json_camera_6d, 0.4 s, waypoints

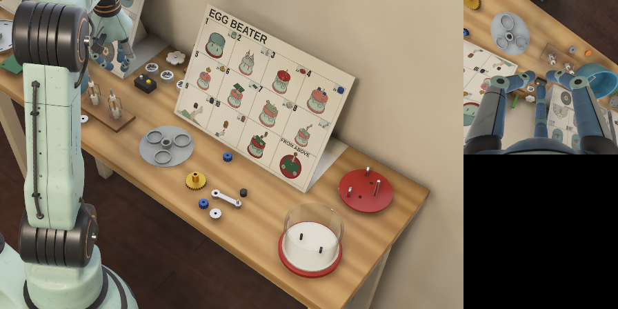R -265 -213 1433, 1 65 76, -77 -48 42, 21, tips 0 -19 146, 16 9 147, -16 9 147. Base. Camera 1170, 0 -65 -76
{"arm": {"position": [-0.265, -0.213, 1.433], "rotation": [-0.643, 0.584, -0.496, -0.766, -0.484, 0.422], "gripper": 0.021, "thumb": [0.000, -0.019, 0.146], "index": [0.016, 0.009, 0.147], "middle": [-0.016, 0.009, 0.147]}, "base": [0.000, 0.000, 0.000]}

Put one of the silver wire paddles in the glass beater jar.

{"arm": {"position": [-0.302, -0.188, 1.499], "rotation": [-0.650, 0.584, -0.487, -0.760, -0.493, 0.423], "gripper": 0.022, "thumb": [0.000, -0.019, 0.146], "index": [0.016, 0.009, 0.147], "middle": [-0.016, 0.009, 0.147]}, "base": [0.000, 0.000, 0.000]}
